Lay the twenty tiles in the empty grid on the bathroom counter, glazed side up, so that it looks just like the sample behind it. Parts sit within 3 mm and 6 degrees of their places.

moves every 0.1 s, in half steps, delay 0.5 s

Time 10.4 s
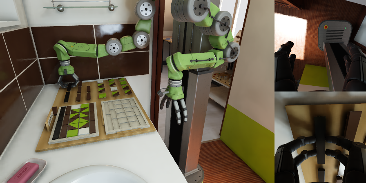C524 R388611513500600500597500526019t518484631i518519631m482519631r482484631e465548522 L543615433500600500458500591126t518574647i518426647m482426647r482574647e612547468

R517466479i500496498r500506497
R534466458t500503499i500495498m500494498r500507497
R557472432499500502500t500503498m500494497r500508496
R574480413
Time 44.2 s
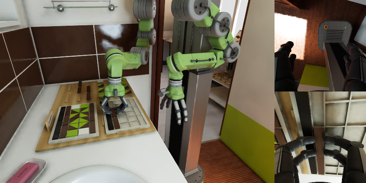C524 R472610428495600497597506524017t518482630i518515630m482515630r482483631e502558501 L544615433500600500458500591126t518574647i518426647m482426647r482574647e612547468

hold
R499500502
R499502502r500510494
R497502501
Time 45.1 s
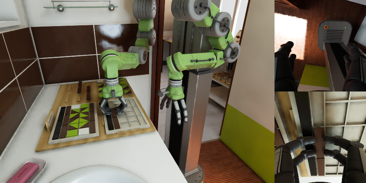C524 R472610428499600499597502524017t518482630i518515630m482515631r482483631e501557500 L544615433500600500458500591126t518574647i518426647m482426647r482574647e612547468

Rt500498500
Rt500497500i500502500m500502500r500497500
Rt500497500i500503500m500503500r500496500
R501490503t500495500i500507500m500507500r500494500
R498480506t500497500
R484472519
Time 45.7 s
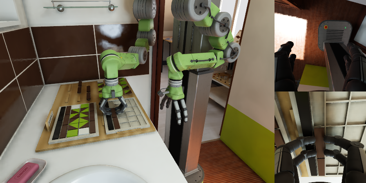C524 R471610428499600499597502524017t518482630i518515630m482516631r482483630e501557500 L544615433500600500458500591126t518574647i518426647m482426647r482574647e612547468

R465468538t500500501
R442472563
R426480582
R419490590503498499500
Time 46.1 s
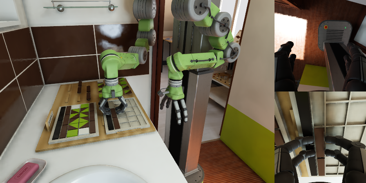C524 R472610428499600499597502524024t518479630i518518630m482519631r482480630e501557500 L544615433500600500458500591126t518574647i518426647m482426647r482574647e612547468

R416496591
R416502591
R417502589
R417506589
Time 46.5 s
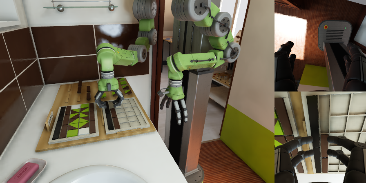C524 R463603438499600499597502524030t518477631i518523630m482523631r482477630e500555507 L544615433500600500458500591126t518574647i518426647m482426647r482574647e612547468

R419514588503500499500
R435530571e482496512 Le500502500
R454538550502498501500
R477528525
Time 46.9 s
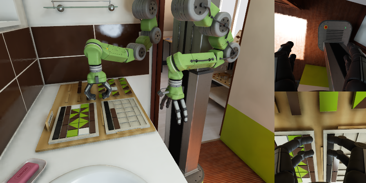C524 R446603457499600499597501525030t518477631i518523630m482523631r482477630e497554513 L543615433500600500458500591126t518574647i518426647m482426647r482574647e612547468

R493510508
hold
L502500501
hold
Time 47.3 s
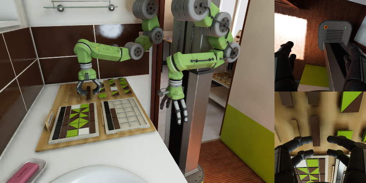C524 R431607473501600500597499525030t518477631i518523630m482523631r482477630e494554516 L543615433500600500458500591126t518574647i518426647m482426647r482574647e612548468

Rt500504500i500498500m500497500r500503500
R502506501t500506500i500492500m500491500r500508500
R502512501i500490500m500489500r500511500
Rt500503500i500495500m500495500r500505500
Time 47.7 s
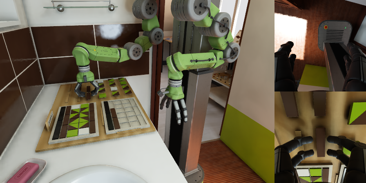C524 R429609475500600500597500526030t518477631i518523630m482523631r482477630e494554516 L543615433500600500458500591126t518574647i518426647m482426647r482574647e612548468

Rt500502500m500499500r500499500
Rt500499499i500498499m500497498r500503499
Rt500500498i500495497m500494497r500506497
hold
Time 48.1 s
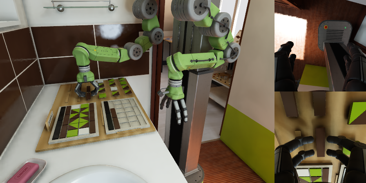C524 R429610476500600500597500525022t518481631i518519630m482519631r482481630e494555516 L543615433500600500458500591126t518574647i518426647m482426647r482574647e612548468

R500500500i500496498
hold
R500498500t500501500
R500488500t500502499i500496498m500493497r500507497
